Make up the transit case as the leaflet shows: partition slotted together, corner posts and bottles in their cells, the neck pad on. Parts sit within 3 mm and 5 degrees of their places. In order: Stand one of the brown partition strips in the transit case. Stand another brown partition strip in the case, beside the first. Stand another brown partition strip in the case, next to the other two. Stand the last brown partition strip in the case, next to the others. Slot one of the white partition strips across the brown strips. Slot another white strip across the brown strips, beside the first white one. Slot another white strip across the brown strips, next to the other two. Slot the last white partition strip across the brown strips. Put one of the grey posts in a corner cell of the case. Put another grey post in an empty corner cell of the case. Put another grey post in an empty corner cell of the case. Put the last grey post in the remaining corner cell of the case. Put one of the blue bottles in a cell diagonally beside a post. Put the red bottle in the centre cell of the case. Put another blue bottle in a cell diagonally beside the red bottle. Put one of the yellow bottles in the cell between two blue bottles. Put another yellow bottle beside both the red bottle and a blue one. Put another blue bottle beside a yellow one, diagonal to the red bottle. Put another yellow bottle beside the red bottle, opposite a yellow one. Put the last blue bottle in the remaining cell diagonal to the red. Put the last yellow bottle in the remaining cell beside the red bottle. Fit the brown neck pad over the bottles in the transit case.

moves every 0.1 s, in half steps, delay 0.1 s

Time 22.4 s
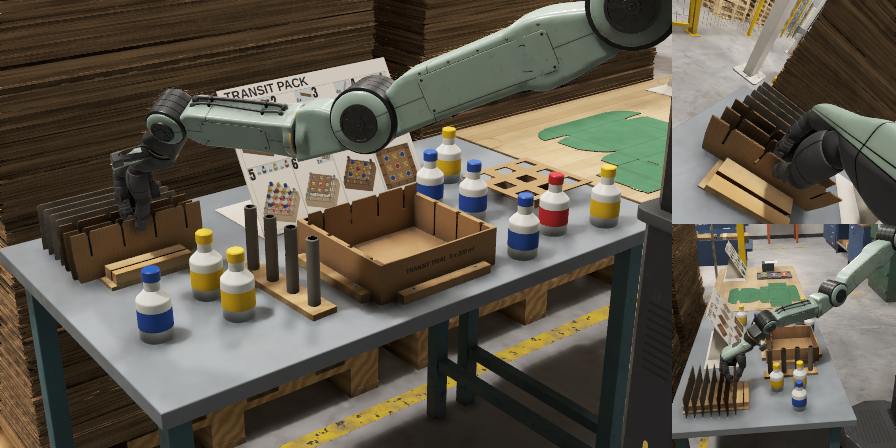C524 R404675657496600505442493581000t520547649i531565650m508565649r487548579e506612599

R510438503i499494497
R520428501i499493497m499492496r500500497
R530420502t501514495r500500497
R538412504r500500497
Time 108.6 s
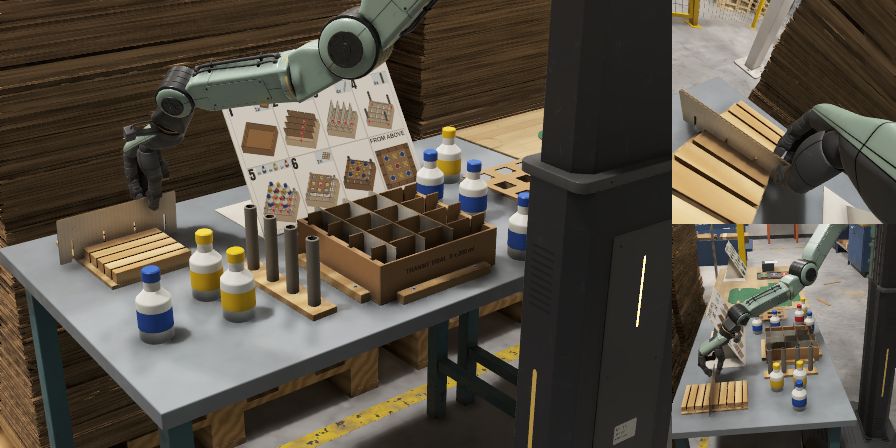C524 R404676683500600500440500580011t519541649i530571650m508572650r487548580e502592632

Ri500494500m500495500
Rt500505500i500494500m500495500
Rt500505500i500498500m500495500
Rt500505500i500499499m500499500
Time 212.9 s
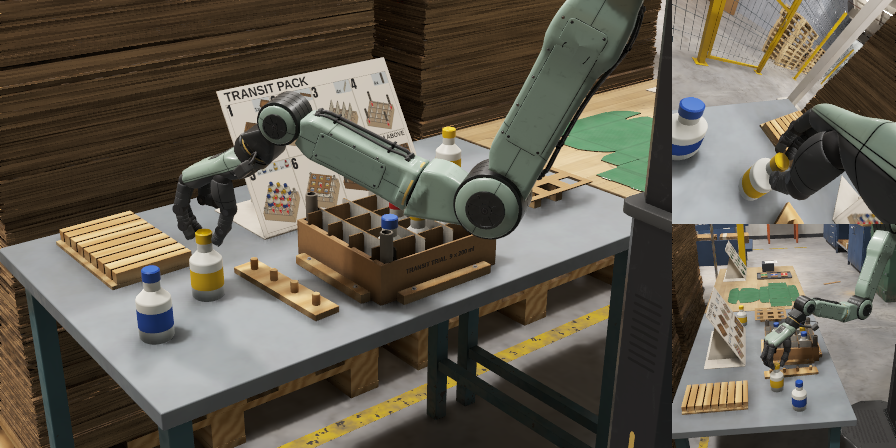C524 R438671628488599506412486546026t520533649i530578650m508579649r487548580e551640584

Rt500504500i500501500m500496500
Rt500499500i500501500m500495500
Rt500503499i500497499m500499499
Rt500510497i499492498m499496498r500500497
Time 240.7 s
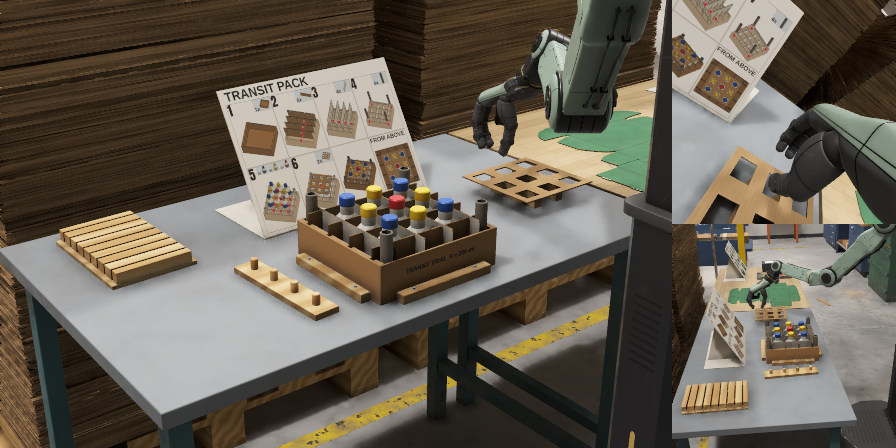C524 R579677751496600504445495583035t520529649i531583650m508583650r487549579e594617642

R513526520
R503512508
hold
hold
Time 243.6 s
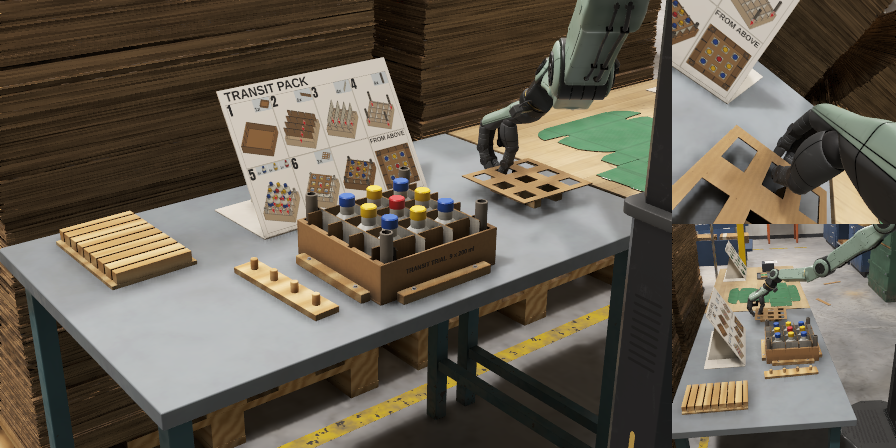C524 R581689755497600504442495581009t520542648i531571650m508569650r487548576e595609649

R500484500i499491497m500490496r500500497
R500482500t501517495i499491497r500500497
R500484500m500497499r500501497
Rr500501497
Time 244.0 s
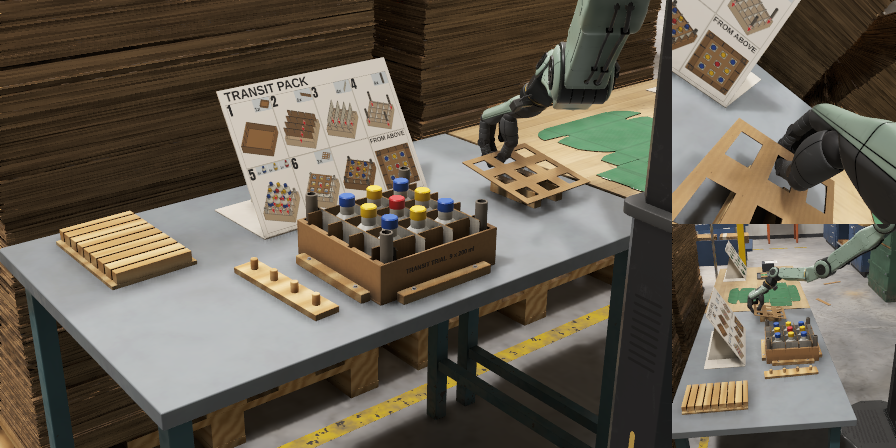C524 R581685755497600504442495581000t521553645i530565648m508562647r487549572e595611647

Rt500507498i499495499m500497499r500501497
Rm500496499r500501497
Rt501508497i499494498
Rm499495498r500501498
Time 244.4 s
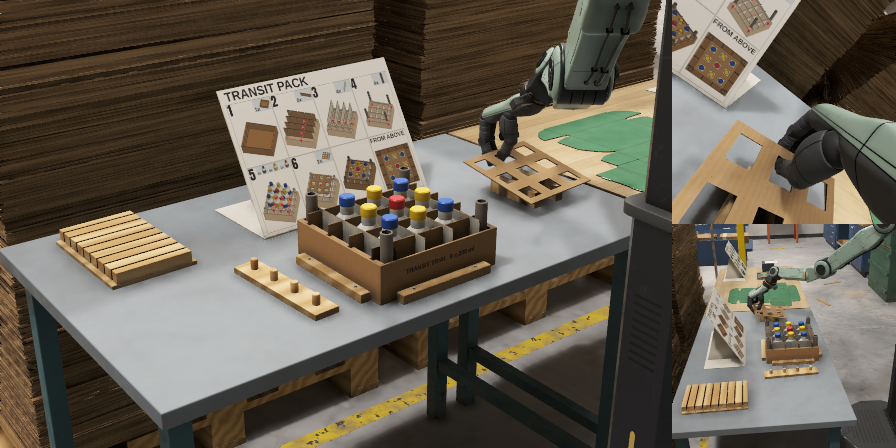C524 R581685755497600504442495581000t521553645i530565649m508562648r487550569e595611647

Rt501509497i499494498r500502499
R500498500
hold
Ri499493498
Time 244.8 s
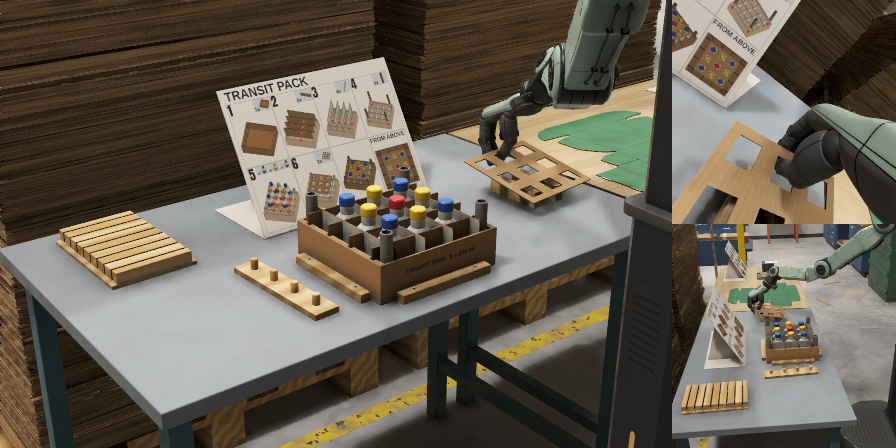C524 R581685755497600504442495581000t521553646i530565649m507561647r487552568e595611647

hold
Rm500495498
Rt501510496
R500504500
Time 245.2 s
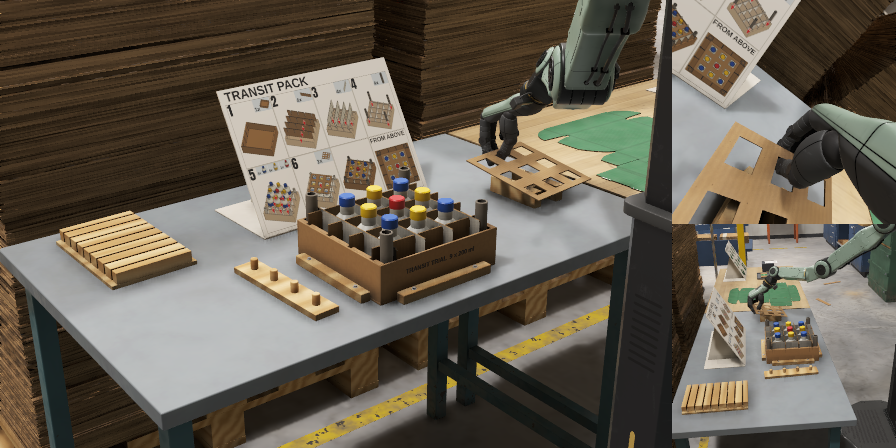C524 R581685755497600504442495581000t521553646i531564649m507561648r487552568e595611647

R500512500i498493497
R500516498
R500516498
R500512500
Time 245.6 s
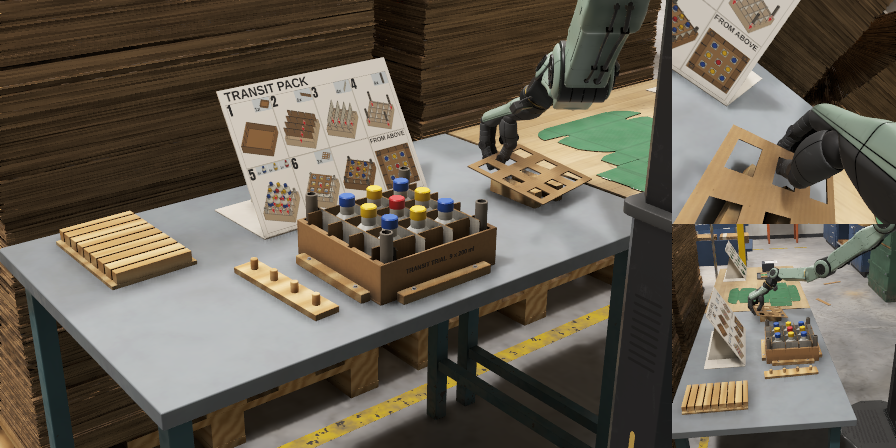C524 R581688755497600504442495581000t521553646i530564649m508561648r487552568e595610648

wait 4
Rt500505498i499497499m500498499
Rt500499500i500499500m500499500
Ri500501500m500501500
hold
Rt500499500i500501500m500502500
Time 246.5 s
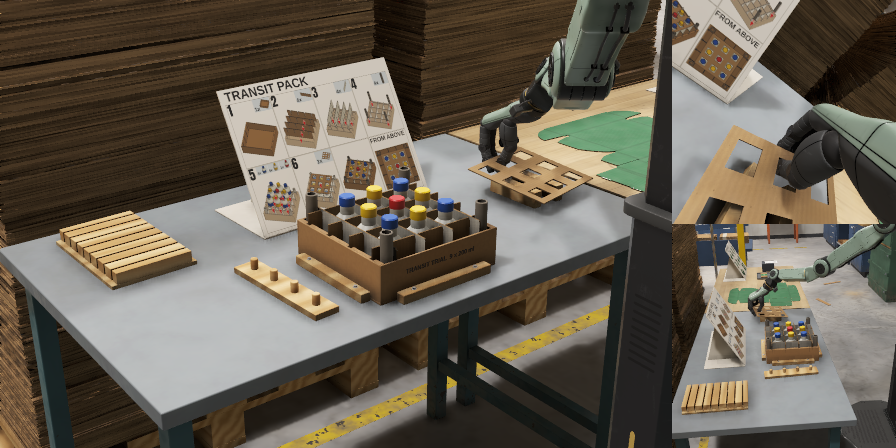C524 R581689755497600504442495581000t521551646i530566649m508562648r487552568e595609649

Rt499493501i500505500m500508501r500498505
Rt499487502i500509500m500512501r500499506
Rt499484502i501512501m500514501r500499506
Rm500510501r500499506
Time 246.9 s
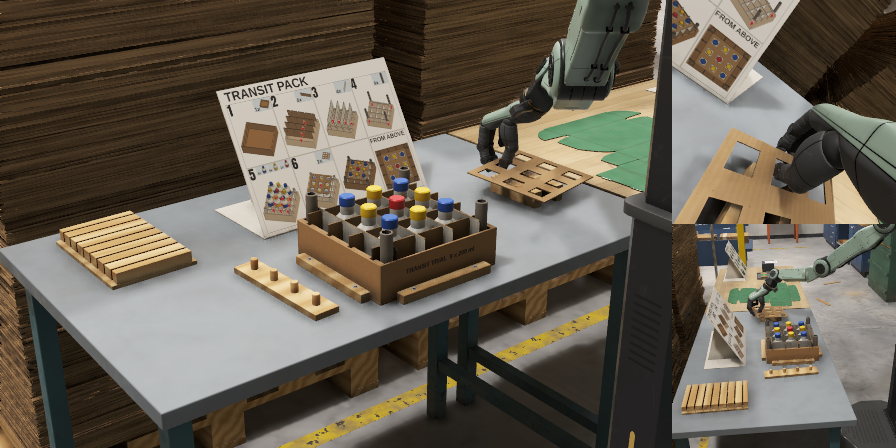C524 R581689755497600504442495581015t520540648i530574649m508573649r487551573e595609649

Rr500498505
Rr500498504
hold
R500492500r500500502
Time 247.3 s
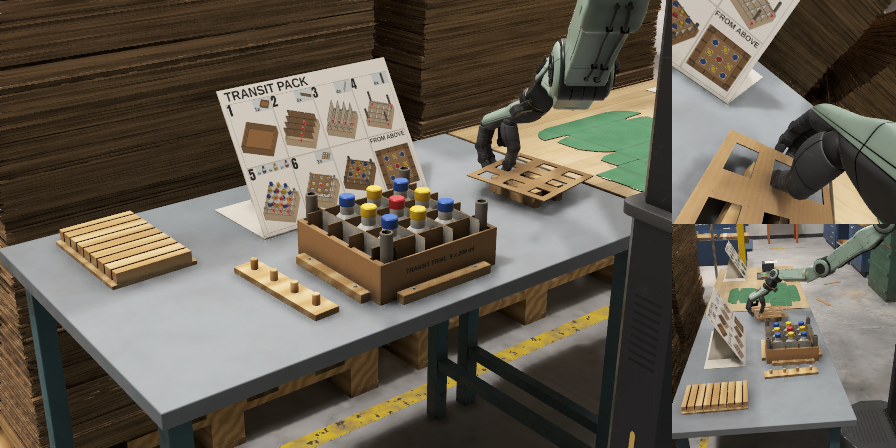C524 R581689755497600504442495581026t520534648i531579650m508579650r487548579e595609649

R500476502r500500501
R500464502
R500464500
R500474500
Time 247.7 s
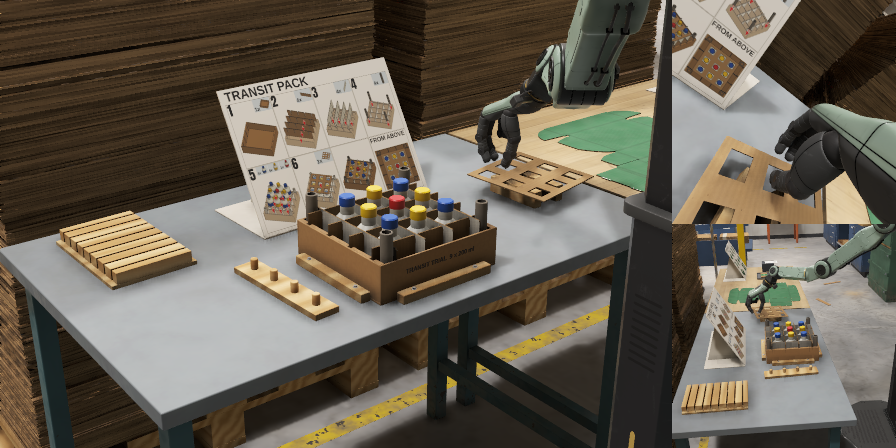C524 R581682755497600504442495581026t520533648i531579650m508579650r487548580e595611647

hold
hold
hold
hold
R498500500502496502500
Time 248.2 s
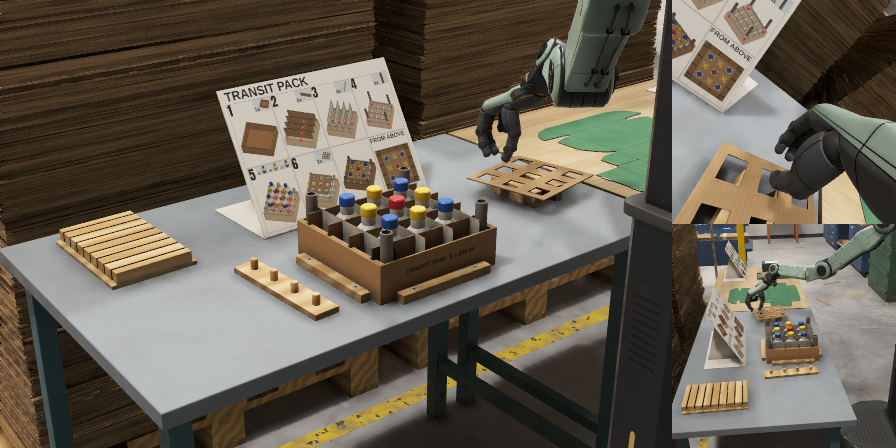C524 R581681755497600504442495581026t520533648i531579650m508579650r487548580e595611647

R498504502502490502500
R500506502500488500500
R500506502500488500500
R500504502500486500500
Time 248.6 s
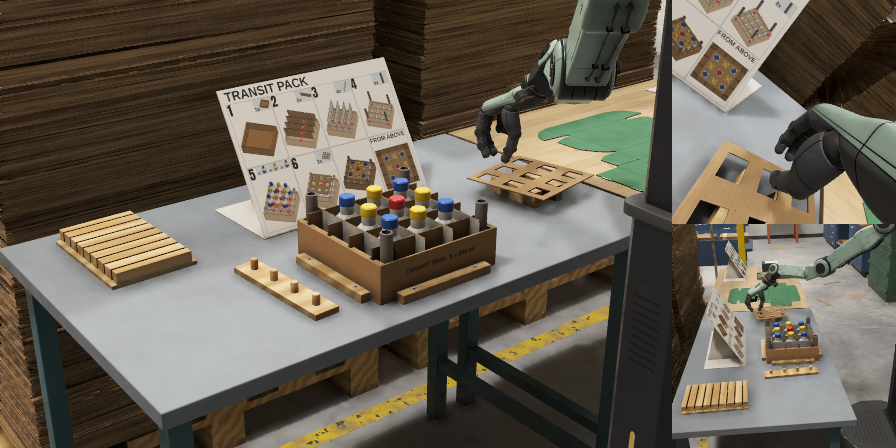C524 R581682756496600504436494577026t520533648i531579650m508579650r487548580e596607650

R500506502500486500500
R499510504500490500500
R500514502500494500500
R500512498500496500500e505436535
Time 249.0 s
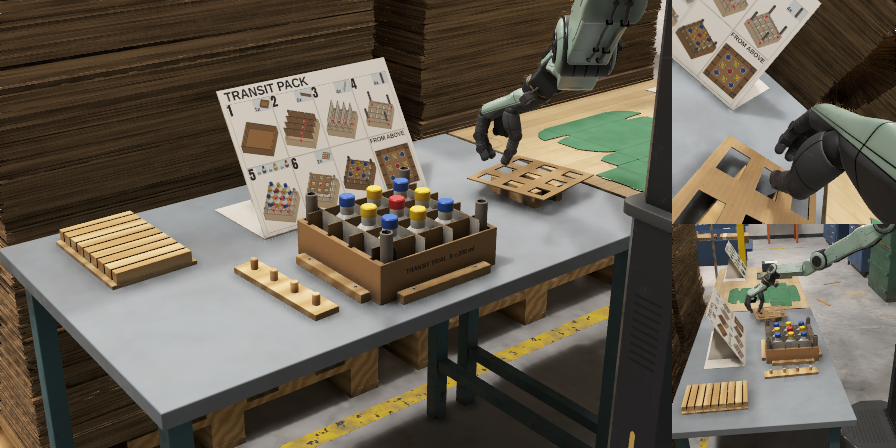C524 R580684756496600504430494571026t520533648i531579650m508579650r487548580e598596657

R501506496e504452525
Re501482508
hold
hold
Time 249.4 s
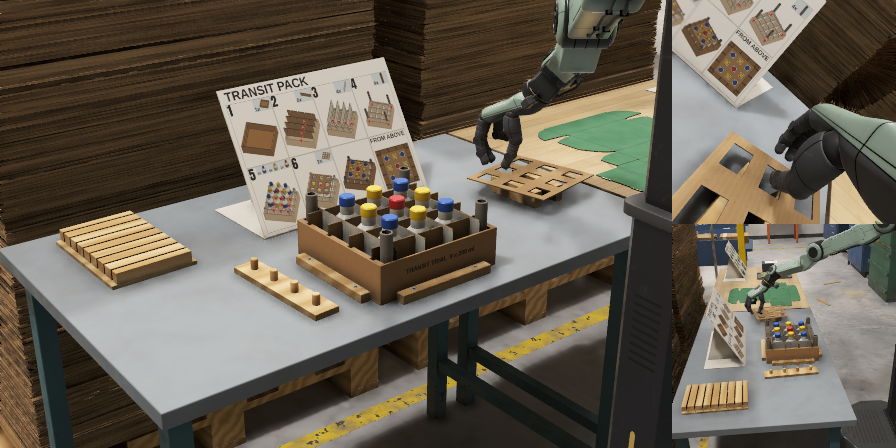C524 R580685756496600504429494570026t520533648i531579650m508579650r487548580e598590660

hold
Re501490506
Re502480512
Re502476514
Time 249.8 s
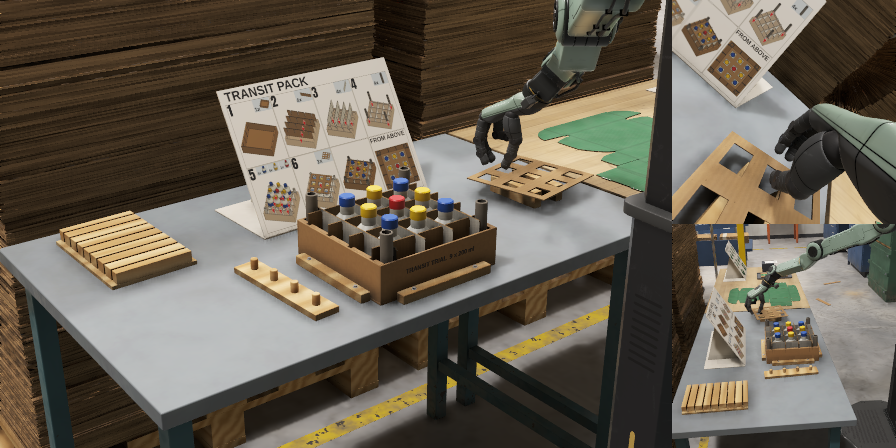C524 R580685756496600504429494570026t520533648i531579650m508579650r487548580e599588661

Re502480512
Re503488510
R500500500e503498507
Re499502504
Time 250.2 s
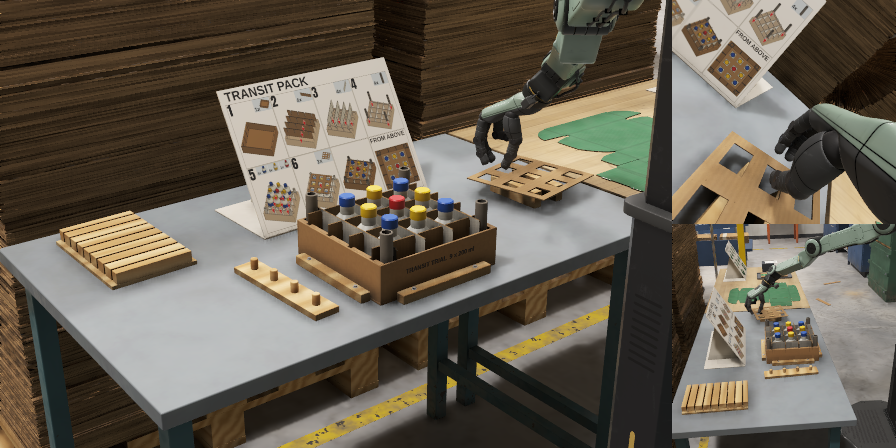C524 R580685756496600504429494570026t520533648i531579650m508579650r487548580e599585663

R500500500e502504502
Re500504502
Re500502502
Re502500502
hold
R500500500500498500500e500510498
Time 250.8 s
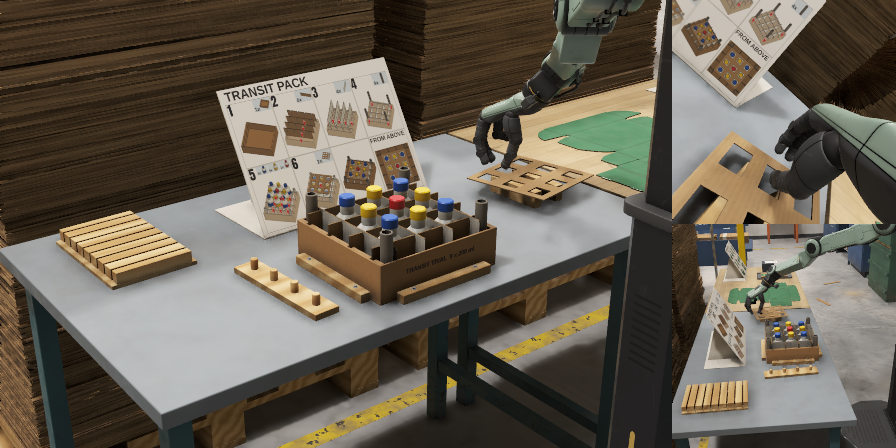C524 R580685756496600504429494570026t520533648i531579650m508579650r487548580e599585663

R500506502e498542484
R500510498e496566471
R499512494498500498500e495546477
R501510494
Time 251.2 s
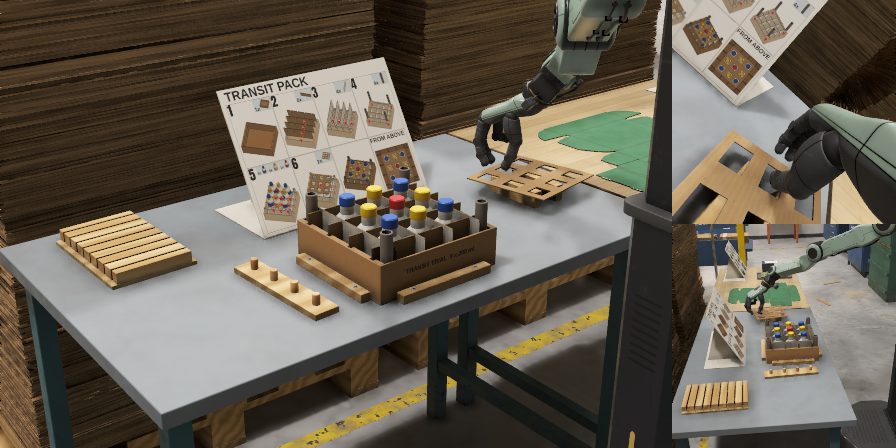C524 R581687756496600504428495569026t520533648i531579650m508579650r487548580e598595659

R500508498
hold
R500500500
Re501508496
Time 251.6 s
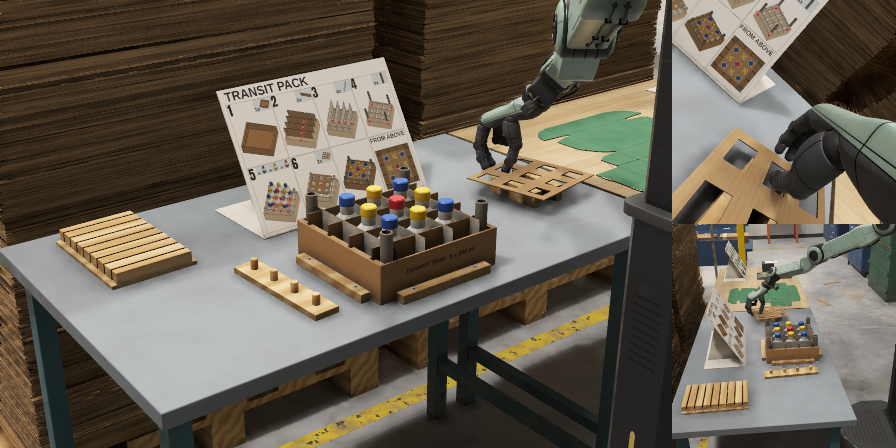C524 R581688755497600503428495570026t520533648i531579650m508579650r487548580e598594659

hold
hold
hold
hold
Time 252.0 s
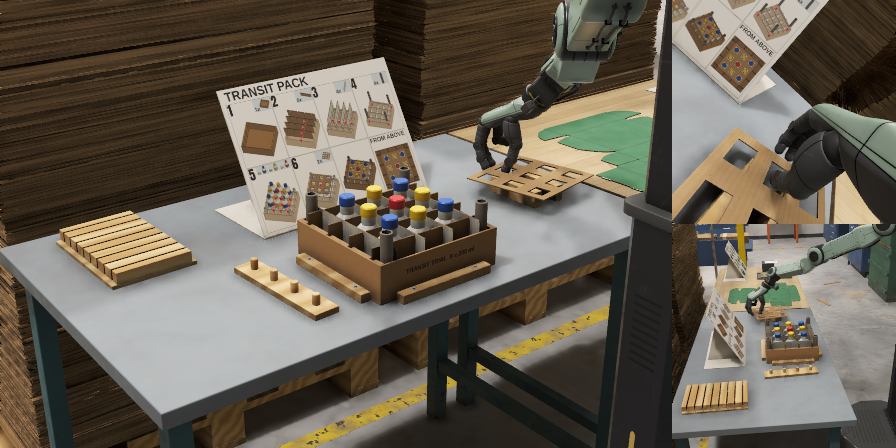C524 R581688755497600503428495569026t520533648i531579650m508579650r487548580e598595659

R499484504
R499466506502500502500
R498452502
R500442500
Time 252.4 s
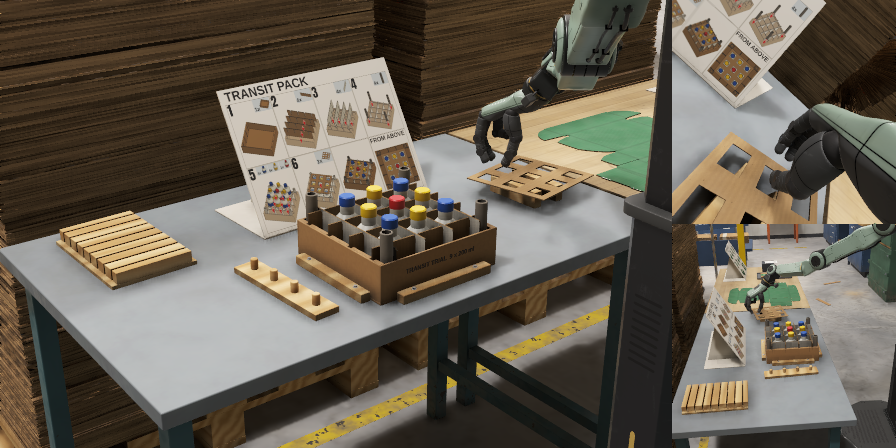C524 R580681756496600504428494569026t520533648i531579650m508579650r487548580e598604654

R500444500
R498456500
R498472502
R500486502
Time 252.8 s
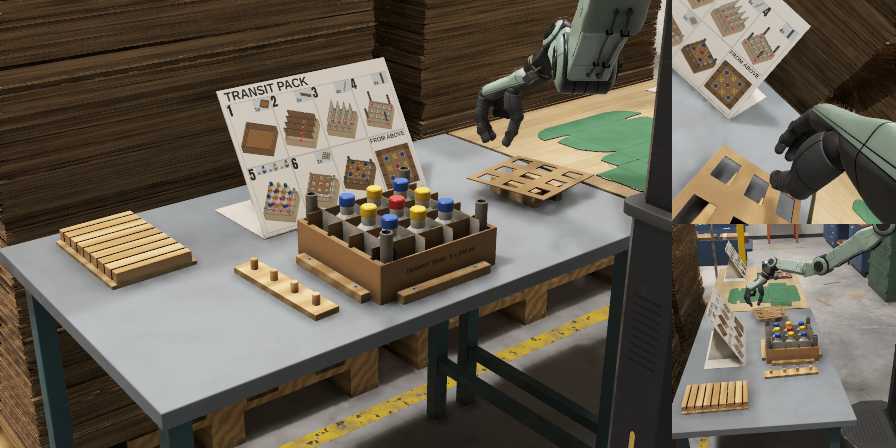C524 R580672756496600504428494569026t520533648i531579650m508579650r487548580e597607652

R500496500
hold
hold
R500504500
R500518500e500516500
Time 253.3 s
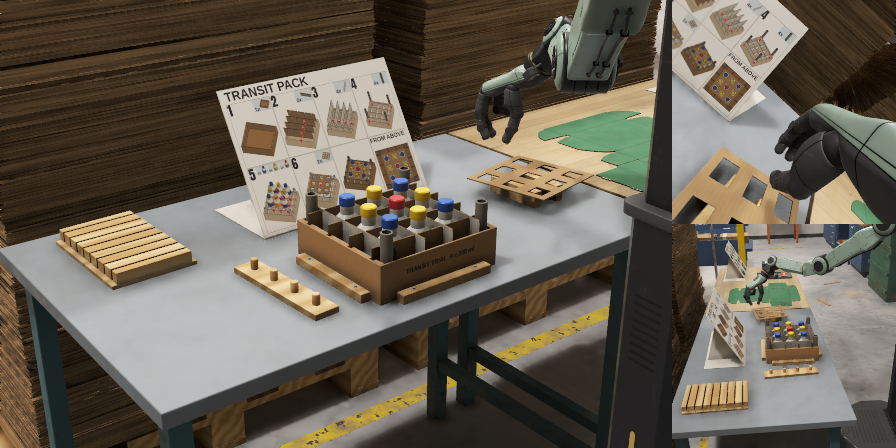C524 R580671756496600504428494569026t520533648i531579650m508579650r487548580e597607652

R500534500e500536498
R500546500e500546498
R500544500e500544500
R500538500e500542498
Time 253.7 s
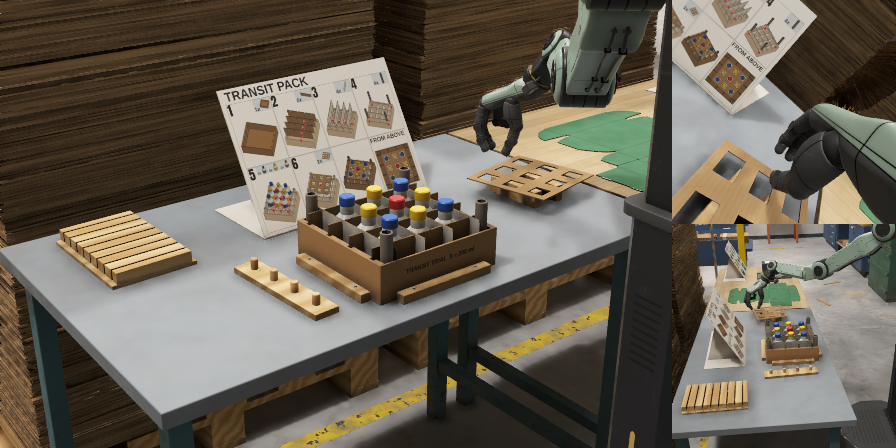C524 R580679756496600504428494569026t520533648i531579650m508579650r487548580e597613652

R500524500e500530498
hold
hold
hold
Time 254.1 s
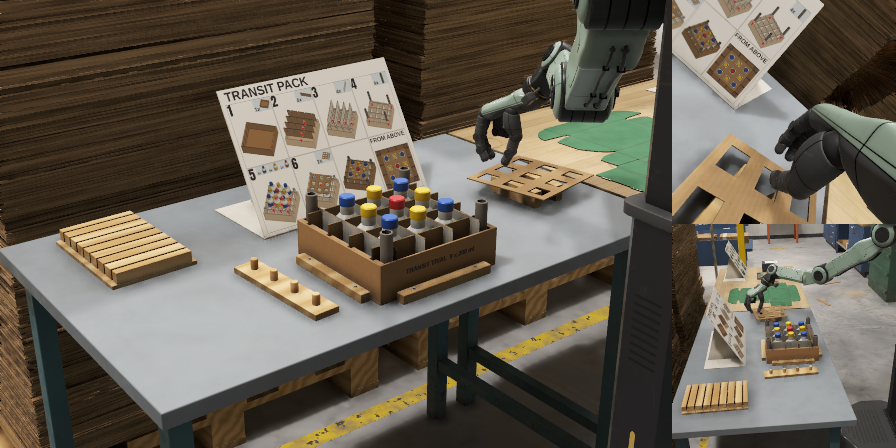C524 R580684756496600504428494569026t520533648i531579650m508579650r487548580e597619652

hold
R500512498
R500522498
R500522498500500498500
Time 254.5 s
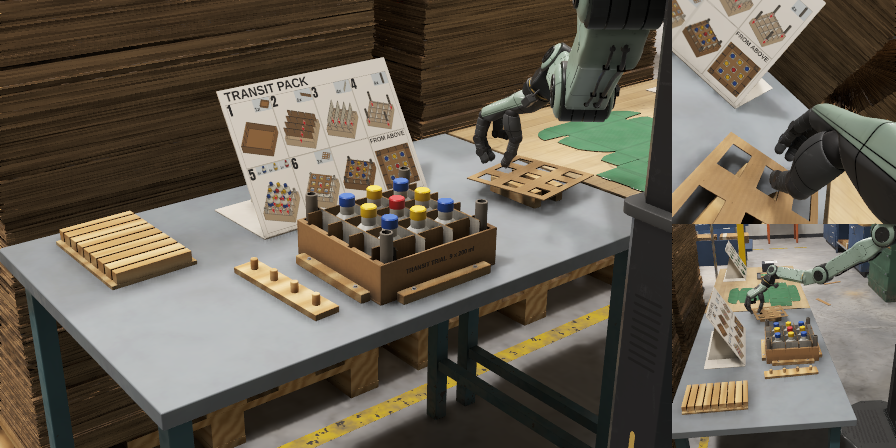C524 R580685756496600504428494569026t520533648i531579650m508579650r487548580e597619652

R500518500
hold
R500502500
hold
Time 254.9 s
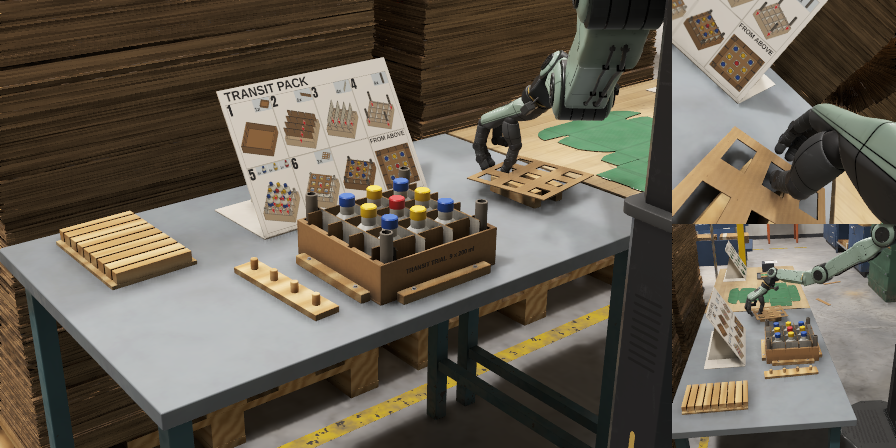C524 R580689756497600504428495569026t520533648i531579650m508579650r487548580e597619652

hold
Rt500501500i500498500m500499500
Rt500504500i500494500m500495500
hold
Rt500504500i500494500m501495500
Rt500503500i500494500m501495500
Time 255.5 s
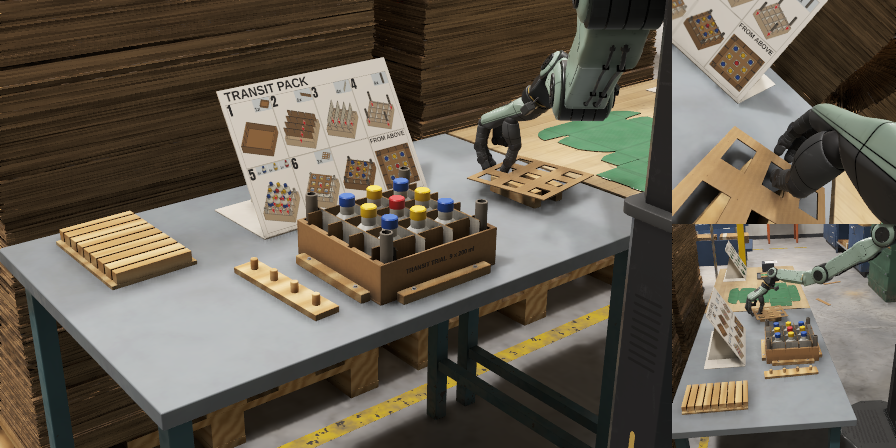C524 R580689756497600504428495569018t520537648i531573650m508574650r487548580e597619652

Rt500503500i500494500m500495500
Rt500503500i500494499m500495500
Rt499500500i499498499m500499500
Rt500507498i499496498m500497498r500500499
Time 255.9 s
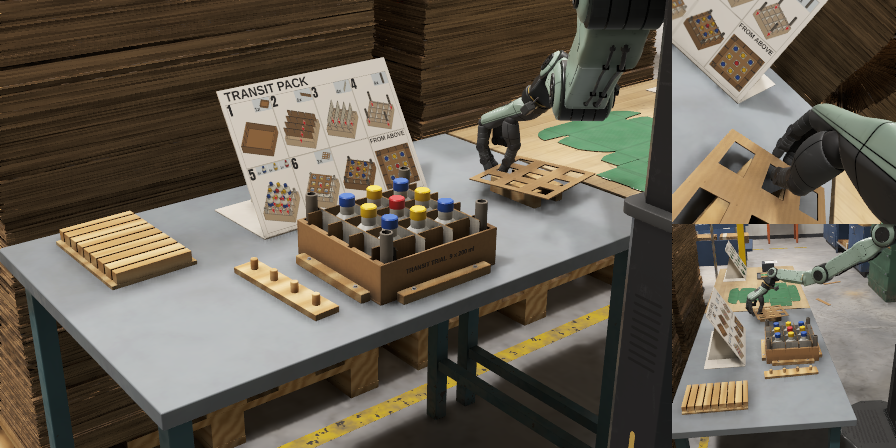C524 R580689756497600504428495569012t520538649i532568650m508570650r487548580e597619652

Rt501515496i498493498m499495497r500500496
Rt502520494i498491497m499492496
R500492500i498491497r500500496
R500482500t503519494i498489496m499491496r500500497
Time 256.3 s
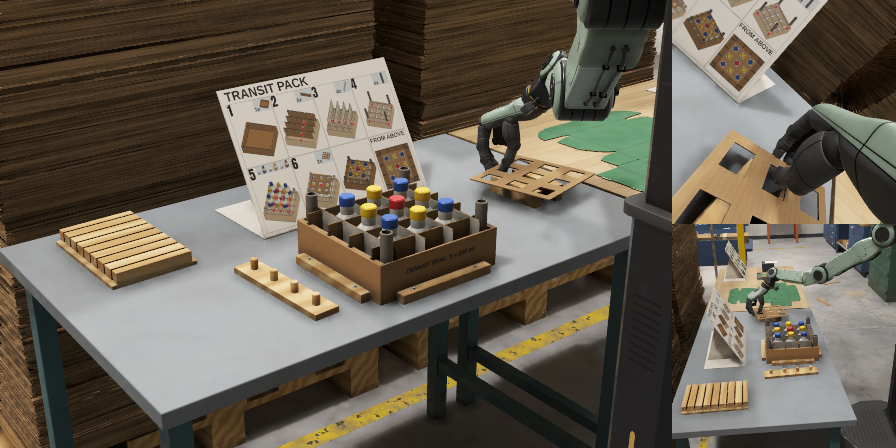C524 R580688756497600504428495569010t519540648i531568650m508569649r487548576e597619652

R500480500r500500497
R500486500r500500497
R500492500r500501497
hold
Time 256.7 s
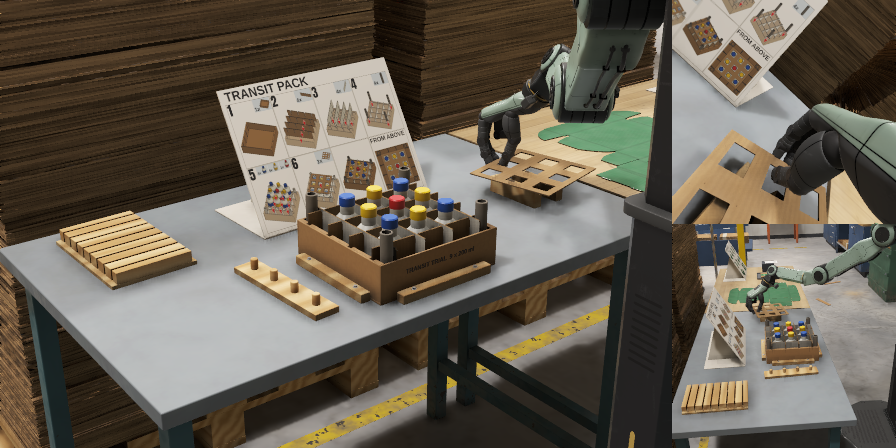C524 R581685756497600504428495569010t519539648i531568650m507569649r487549572e597620651

Rm500492497r500501497
hold
R498496498
R490482488500502502500t502519494r500501498
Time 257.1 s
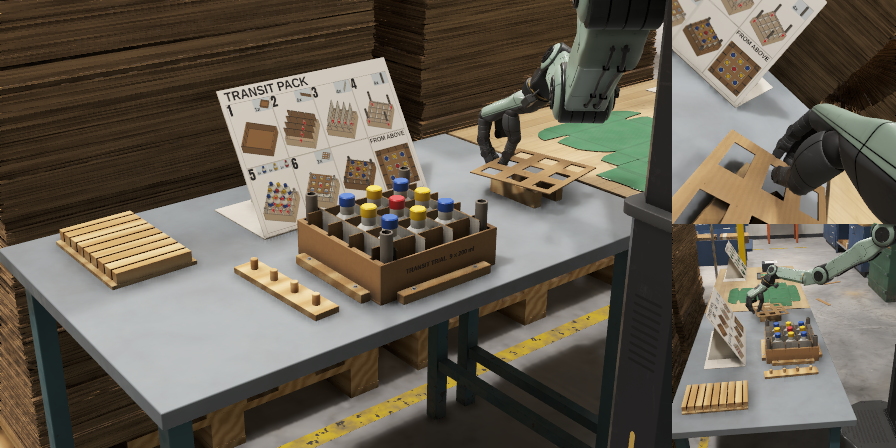C524 R580684756497600504428495569010t519539648i531567650m508569650r487550569e597620651

R479466477
R470454469500502500500
R467448465502504500500
R463446460502504502500
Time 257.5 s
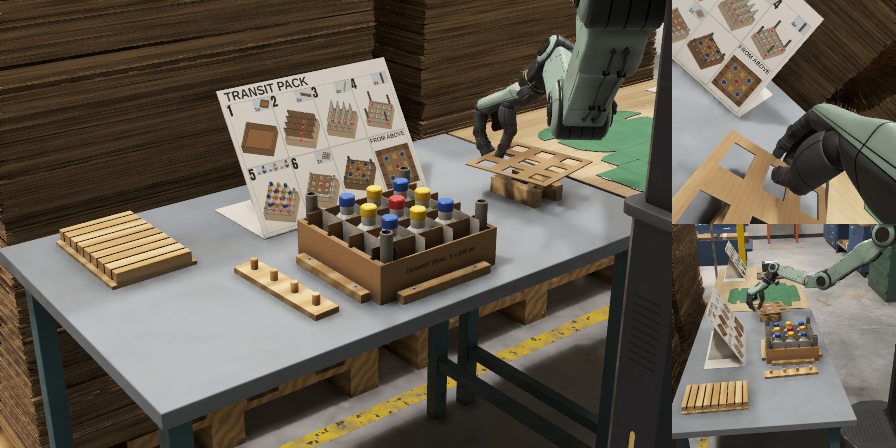C524 R576676751496600505430494571010t519539648i531567650m508569650r487551567e594630644

R458444453
R451442448500504502500
R442444439500504502500
R437448430500504502500
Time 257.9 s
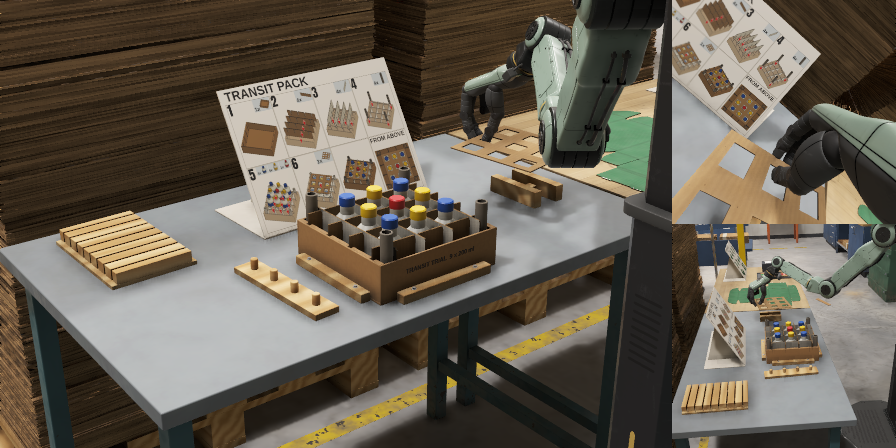C524 R566664740495600507432491573010t519539649i531567650m508569650r487551567e589638635

R432458427501504504500
R428470425501504504500
R429482421500504502500
R427490421500504502500
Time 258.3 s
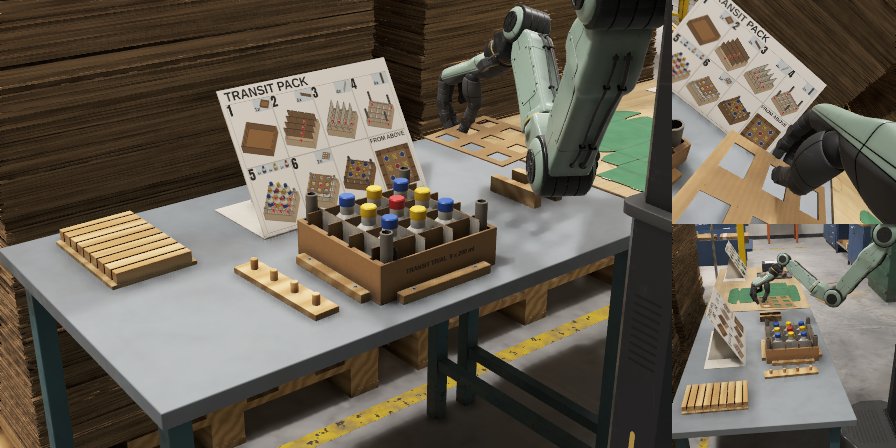C524 R551655724493599509435488575010t519539649i531567650m508569650r487551567e582647624

R425496420500504502500
R425500418500504502500
R427504419502504502500
R427506421502504502500
